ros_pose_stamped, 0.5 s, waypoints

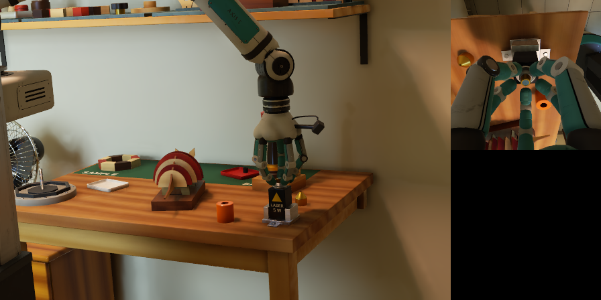R 408 -511 101, 0 0 -100, -39 92 0, 28, tips 0 -22 146, 21 -7 146, 13 18 146, -13 18 146, -21 -7 146. Base. Camera -1181 -877 510, 94 29 -20, 28 -96 -6
pose: {position: {x: 0.4084, y: -0.5109, z: 0.1008}, orientation: {x: -0.196, y: 0.981, z: 0.000, w: 0.001}}
gripper: {position: 0.0282}
thumb: {thumb_x: 0.0000, thumb_y: -0.0224, thumb_z: 0.1463}
index: {index_x: 0.0210, index_y: -0.0069, index_z: 0.1456}
middle: {middle_x: 0.0132, middle_y: 0.0176, middle_z: 0.1458}
ring: {ring_x: -0.0130, ring_y: 0.0177, ring_z: 0.1459}
little: {little_x: -0.0208, little_y: -0.0067, little_z: 0.1459}
base: {forward: 0.0000, left: 0.0000, turn_left: 0.000}

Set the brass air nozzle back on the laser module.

pose: {position: {x: 0.4082, y: -0.5111, z: 0.1028}, orientation: {x: -0.196, y: 0.981, z: 0.000, w: 0.001}}
gripper: {position: 0.0437}
thumb: {thumb_x: 0.0000, thumb_y: -0.0300, thumb_z: 0.1465}
index: {index_x: 0.0283, index_y: -0.0091, index_z: 0.1465}
middle: {middle_x: 0.0174, middle_y: 0.0235, middle_z: 0.1468}
ring: {ring_x: -0.0176, ring_y: 0.0236, ring_z: 0.1465}
little: {little_x: -0.0281, little_y: -0.0087, little_z: 0.1468}
base: {forward: 0.0000, left: 0.0001, turn_left: 0.000}
